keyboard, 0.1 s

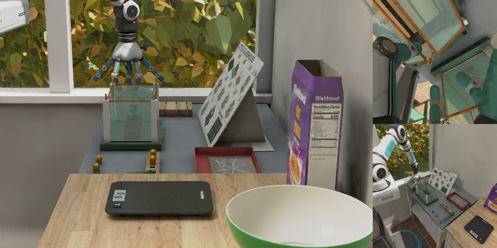R -195 465 2063, 0 100 0, 3 0 -100, 70, tips 0 -43 147, 113 -36 129, 25 35 146, -25 34 147, -113 -36 129. Base. Camera 594, 0 28 96, 100 -1 0

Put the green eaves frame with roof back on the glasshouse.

> f9 w1
